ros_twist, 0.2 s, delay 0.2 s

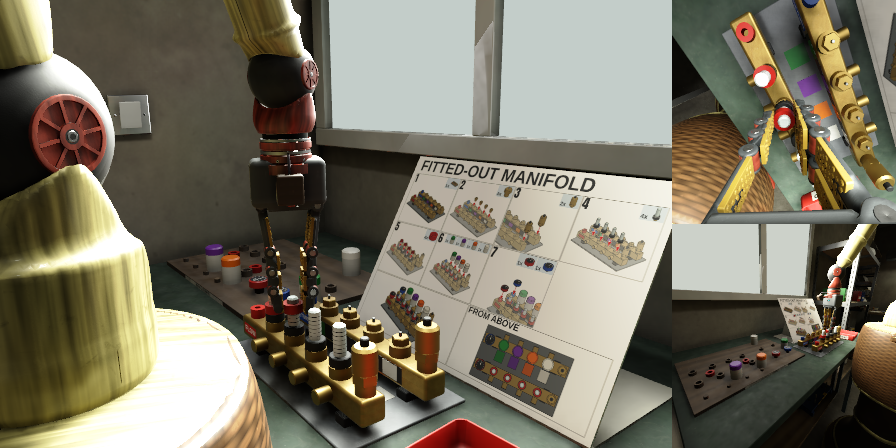R 285 211 966, -1 0 -100, 98 -19 0, 24. Base. Camera 104 -442 1215, 34 91 -22, 93 -36 -3

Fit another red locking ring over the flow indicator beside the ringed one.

twist: {linear: {x: 0.001, y: -0.002, z: -0.027}, angular: {x: 0.00, y: 0.00, z: 0.00}}
gripper: {position: 0.021}
cmd_vel: {linear: {x: 0.000, y: 0.000}, angular: {z: 0.00}}
